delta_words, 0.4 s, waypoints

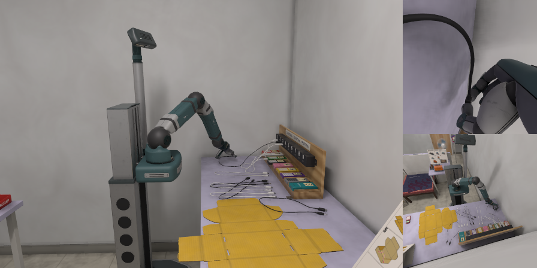R 227 549 1861, 78 62 14, -17 0 98, 0, tips 18 35 106, 19 56 107, 7 44 66. Base. Camera 580, -1 20 98, 100 3 0

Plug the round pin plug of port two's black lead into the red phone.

R right 57 up 46 away 28 tipaway 0t501509495i502491495m500501497 B500500500
